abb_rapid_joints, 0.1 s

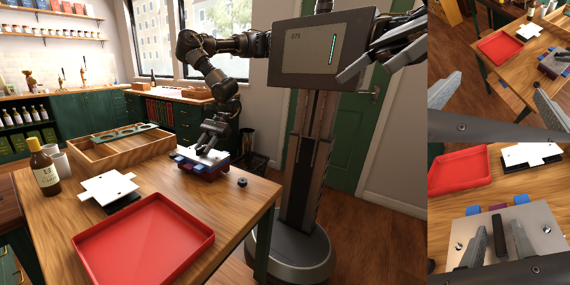R joints 91 21 -135 118 -44 -72 -5, 562 -189 90, 81 2 -59, 3 -100 0, 36. L joints 81 61 -56 132 -66 -14 -76, 533 231 360, 64 -50 -59, -72 -66 -22, 110. Torso joints 869. Camera 1011 280 382, -68 -62 -38, -67 74 -2
T_ROB_R: MoveAbsJ [91.5,20.8,-134.7,117.6,-44.2,-71.6,-5.5], vmax, fine, tool0;
T_ROB_R: g_MoveTo 36.0;
T_ROB_L: MoveAbsJ [80.8,60.8,-55.8,132.5,-65.9,-14.0,-76.4], vmax, fine, tool0;
T_ROB_L: g_MoveTo 110.0;
Set_torso [869.1];

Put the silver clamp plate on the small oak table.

T_ROB_R: MoveAbsJ [92.0,20.7,-135.6,117.8,-42.6,-71.4,-6.2], vmax, fine, tool0;
T_ROB_L: MoveAbsJ [80.9,60.6,-55.8,132.5,-66.0,-14.2,-76.3], vmax, fine, tool0;
